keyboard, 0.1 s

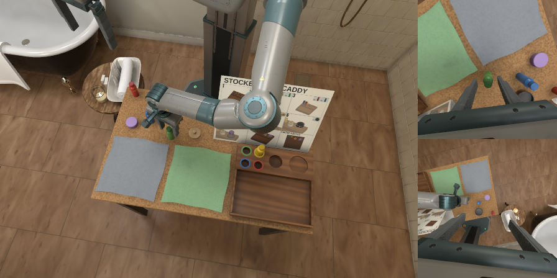R -318 557 549, 0 100 0, -87 0 49, 128. L -149 975 446, 0 100 0, -88 0 48, 59. Base. Camera 1858, 1 92 38, 100 -2 0

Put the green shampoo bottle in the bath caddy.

L> f5
